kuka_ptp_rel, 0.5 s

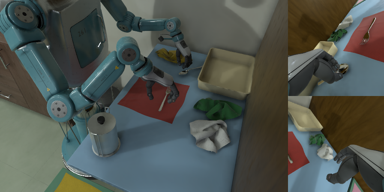R joints 40 21 -22 113 28 -99 18, 511 -171 1032, 0 0 -100, 96 26 0, 49, tips 15 15 124, 21 79 125, 4 79 125. L joints 15 26 -4 96 41 -68 -21, 492 291 851, 1 -1 -100, -89 45 -1, 16, tips 15 -31 124, 21 -62 125, 4 -62 125. Torso joints 367. Base. Camera 661 -713 1582, -26 67 -70, 93 37 0

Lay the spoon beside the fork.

R: GRIP(48.9)
L: PTP_REL {A1 1.37, A2 1.19, A3 4.75, A4 -13.29, A5 22.60, A6 10.35, A7 -24.02}
L: GRIP(19.9)
L: SET_thumb({thumb_x -0.1, thumb_y 1.5, thumb_z -0.1})
L: SET_index({index_x 0.0, index_y -2.2, index_z 0.0})
L: SET_middle({middle_x 0.0, middle_y -2.6, middle_z 0.0})
